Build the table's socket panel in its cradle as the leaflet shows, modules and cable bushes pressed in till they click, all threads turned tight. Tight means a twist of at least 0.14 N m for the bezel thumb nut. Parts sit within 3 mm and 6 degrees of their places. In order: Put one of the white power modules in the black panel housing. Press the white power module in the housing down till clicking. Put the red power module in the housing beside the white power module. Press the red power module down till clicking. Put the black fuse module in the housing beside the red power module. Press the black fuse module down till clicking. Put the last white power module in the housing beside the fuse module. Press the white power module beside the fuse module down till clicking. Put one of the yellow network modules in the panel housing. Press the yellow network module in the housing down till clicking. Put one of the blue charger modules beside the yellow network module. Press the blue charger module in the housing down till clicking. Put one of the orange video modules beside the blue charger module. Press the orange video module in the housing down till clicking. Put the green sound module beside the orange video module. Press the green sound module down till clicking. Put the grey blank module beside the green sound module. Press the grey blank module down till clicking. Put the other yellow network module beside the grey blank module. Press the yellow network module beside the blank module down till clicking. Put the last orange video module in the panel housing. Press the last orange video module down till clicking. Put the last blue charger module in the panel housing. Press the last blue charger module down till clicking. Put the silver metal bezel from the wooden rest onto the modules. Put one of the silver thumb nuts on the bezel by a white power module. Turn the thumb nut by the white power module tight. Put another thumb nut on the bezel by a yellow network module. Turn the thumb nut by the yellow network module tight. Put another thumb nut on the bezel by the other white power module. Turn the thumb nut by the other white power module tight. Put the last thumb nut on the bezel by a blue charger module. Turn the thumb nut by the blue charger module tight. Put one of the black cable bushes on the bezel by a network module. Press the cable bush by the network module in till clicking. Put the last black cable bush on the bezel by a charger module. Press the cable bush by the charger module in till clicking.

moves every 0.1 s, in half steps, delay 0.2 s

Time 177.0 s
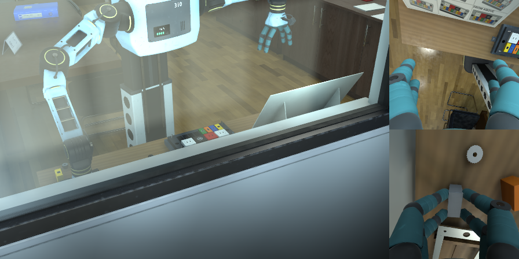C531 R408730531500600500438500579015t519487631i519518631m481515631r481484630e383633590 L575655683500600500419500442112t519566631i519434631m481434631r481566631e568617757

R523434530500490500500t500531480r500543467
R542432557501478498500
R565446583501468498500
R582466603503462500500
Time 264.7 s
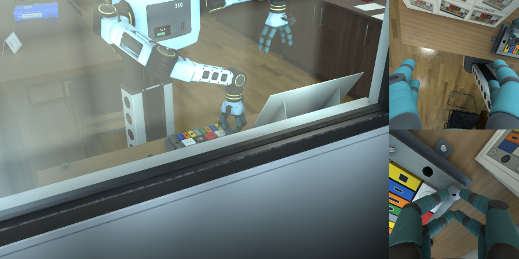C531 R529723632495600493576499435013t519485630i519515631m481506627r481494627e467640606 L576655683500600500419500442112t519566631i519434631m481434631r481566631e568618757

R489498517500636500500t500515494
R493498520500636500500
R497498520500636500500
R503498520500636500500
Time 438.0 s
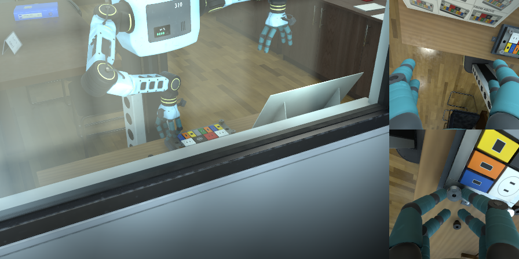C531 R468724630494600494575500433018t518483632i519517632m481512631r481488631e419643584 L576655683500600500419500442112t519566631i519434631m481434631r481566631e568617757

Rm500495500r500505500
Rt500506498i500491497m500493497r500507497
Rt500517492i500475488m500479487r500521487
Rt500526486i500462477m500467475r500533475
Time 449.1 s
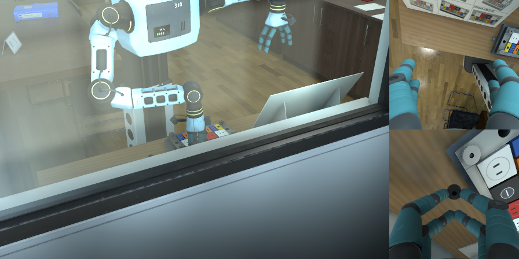C531 R501721609507600499504500600015t519485630i519516631m481507627r481495627e423665600 L576655683500600500419500442112t519566631i519434631m481434631r481566631e568617757

R586492628501420498500
R582494626501422498500
R579496621502426497500
R566502601502440497500
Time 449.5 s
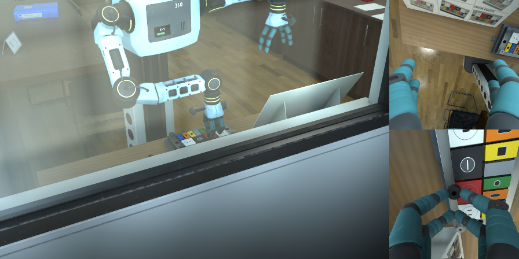C531 R517720631506600503457500590015t519485630i519516631m481507627r481495627e443664606 L576655683500600500419500442112t519566631i519434631m481434631r481566631e568617757

R548510575502458497500
R529512545501476496500
R511508521
R502502507501496498500
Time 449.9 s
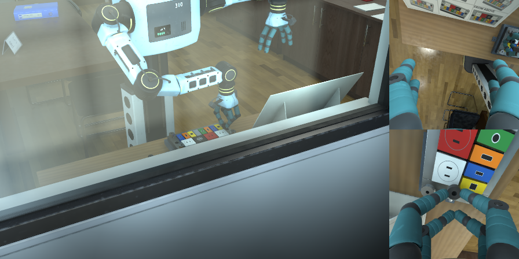C531 R528721648505600506429499570015t519485630i519516631m481507627r481495627e456662614 L576655683500600500419500442112t519566631i519434631m481434631r481566631e568617757

hold
R497498500501500498500
hold
R497500500
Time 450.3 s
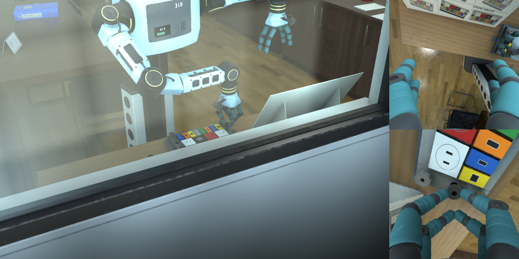C531 R529721650505600506427500568015t519485630i519516631m481507627r481495627e456662615 L576655683500600500419500442112t519566631i519434631m481434631r481566631e568617757

hold
R497500498508500493500
R495498496523500483500
R492500494535500474500
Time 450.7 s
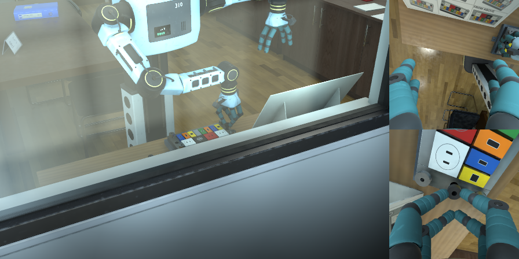C531 R529721650506600507427500568015t519485630i519516631m481507627r481495627e455662614 L576655683500600500419500442112t519566631i519434631m481434631r481566631e568617757

R490502490537500471500
R489506491529500475500
R494506495518500483500
R497504498
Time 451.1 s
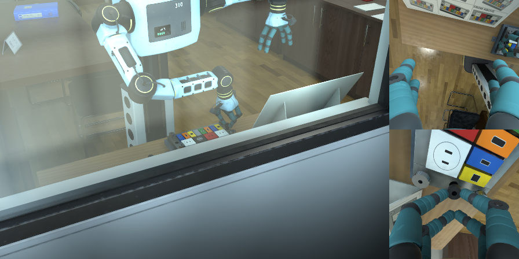C531 R529721649521595525427498568015t519485630i519516631m481507627r481495627e444666610 L576655683500600500419500442112t519566631i519434631m481434631r481566631e568617757

R497504498
R495502496497500500500
R494502498494500505500
R497502500487500510500
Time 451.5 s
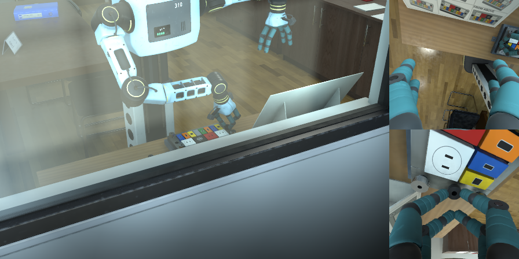C531 R529722648525592530426498568015t519485630i519516631m481507627r481495627e441667609 L576655683500600500419500442112t519566631i519434631m481434631r481566631e568617757

R501502506481500518500
R507504510468508526500
R512508514450524532500
R510508513448530528500
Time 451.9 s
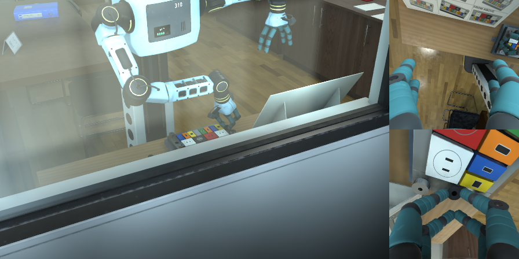C531 R528723648518596522427498568015t519485630i519516631m481507627r481495627e448665611 L576655683500600500419500442112t519566631i519434631m481434631r481566631e568617757

R505502506462522516500
hold
hold
hold
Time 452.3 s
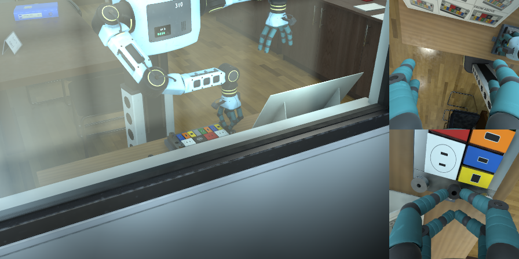C531 R530725650504600496437506577015t519485630i519516631m481507627r481495627e459662619 L576655684500600500419500442112t519566631i519434631m481434631r481566631e569617757

hold
R500500497500526497500
R502500494499554494500
R501500488505574494500e494506501
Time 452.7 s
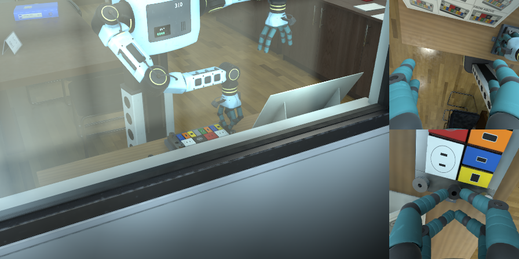C531 R530725649504600494438507578015t519485630i519516631m481507627r481495627e459662619 L576655683500600500419500442112t519566631i519434631m481434631r481566631e568617757

R501500486512578491500e489508494
R499502484516578492500
R498502486518574493500
R499502489514552495500
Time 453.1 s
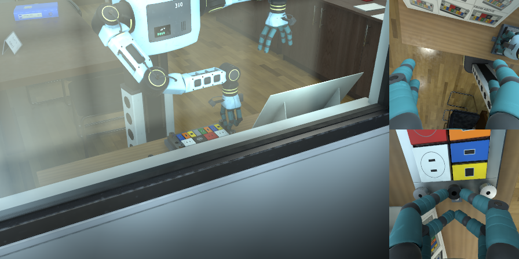C531 R531725647506600496476505597015t519485630i519516631m481507627r481495627e457664619 L576655683500600500419500442112t519566631i519434631m481434631r481566631e569617757

hold
hold
hold
hold
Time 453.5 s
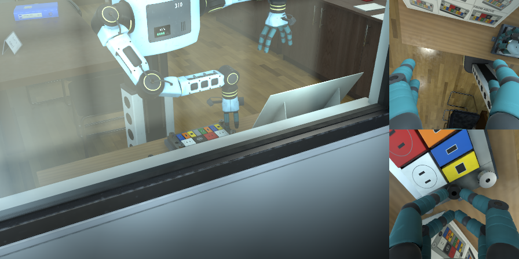C531 R531725646508600502505498600015t519485630i519516631m481507627r481495627e454666619 L576655683500600500419500442112t519566631i519434631m481434631r481566631e568618757

Rt500505499i500491497m500497499r500503499
Rt499500500i500499500m500499500r500499500
Rt500498500i500502500m500502500r500498500
Rt500496500i500504500m500504500r500496500
Rt500491500i500508499m500511501r500488501
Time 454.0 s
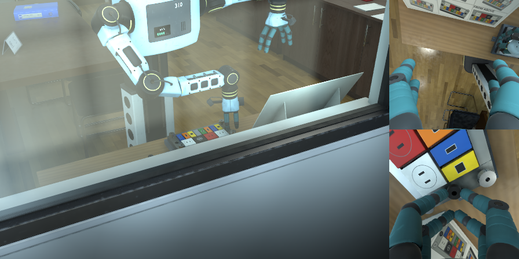C531 R531725646508600501505498600017t518484631i519517631m481507628r481493628e454666619 L576655683500600500419500442112t519566631i519434631m481434631r481566631e569617757

Rt500490500i500509499m500513502r500486502
Rt500490501i500508500m500512503r500487503
Rt500492500i500503500m500508502r500492502
R497500500500500500500t500493501i500500501
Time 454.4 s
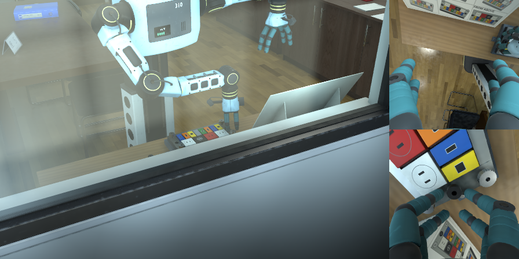C531 R531725646508600501505498600033t518476630i519525631m481519630r481481629e454666619 L576655683500600500419500442112t519566631i519434631m481434631r481566631e569617757

Rt500493501m500503501r500497501
Ri500499500
hold
Rt500499500i500496499m500498499r500502499
Rt500504500i500491498m500492498r500508498
